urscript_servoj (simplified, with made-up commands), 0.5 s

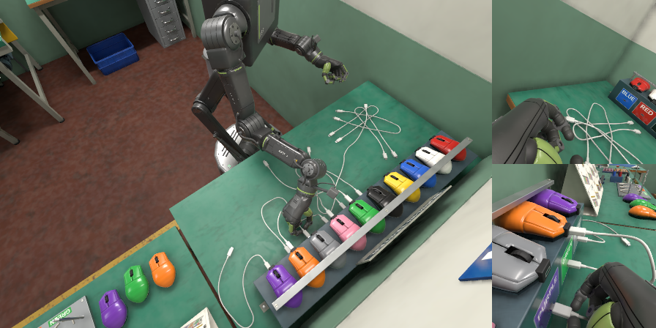R joints 19 14 20 81 -37 -82 111, 465 -567 29, 45 -31 -84, -56 -83 0, 0, tips 15 34 107, 18 56 110, 6 43 66, -10 40 59, -21 40 53. L joints -18 16 -24 128 -15 -40 95, 400 73 96, 50 -72 -47, -82 -57 0, 10, tips 17 -29 106, 17 -65 108, 6 -43 74, -10 -40 66, -21 -39 59. Torso joints 458. Base. Camera 409 -801 855, -24 42 -87, 91 41 -5
right: servoj([0.3370, 0.2470, 0.3469, 1.4054, -0.6498, -1.4310, 1.9387])
right: rq_move(254)
right: set_thumb([0.015, 0.034, 0.107])
right: set_index([0.018, 0.056, 0.110])
right: set_middle([0.006, 0.043, 0.066])
right: set_ring([-0.010, 0.040, 0.059])
right: set_little([-0.021, 0.040, 0.053])
left: servoj([-0.3171, 0.2828, -0.4157, 2.2380, -0.2580, -0.6953, 1.6567])
left: rq_move(229)
left: set_thumb([0.017, -0.029, 0.106])
left: set_index([0.017, -0.065, 0.108])
left: set_middle([0.006, -0.043, 0.074])
left: set_ring([-0.010, -0.040, 0.066])
left: set_little([-0.021, -0.039, 0.059])
set_torso([0.458])
set_base([0.000, 0.000, 0.0000])

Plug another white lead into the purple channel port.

right: servoj([0.3462, 0.2494, 0.3444, 1.3962, -0.6512, -1.4172, 1.9395])
right: rq_move(255)
right: set_thumb([0.019, 0.053, 0.096])
right: set_index([0.023, 0.036, 0.097])
right: set_middle([0.006, 0.044, 0.064])
right: set_ring([-0.010, 0.041, 0.057])
right: set_little([-0.021, 0.041, 0.051])
left: servoj([-0.3160, 0.2827, -0.4159, 2.2369, -0.2575, -0.6955, 1.6567])
left: set_middle([0.006, -0.044, 0.074])
set_base([0.000, 0.000, 0.0011])
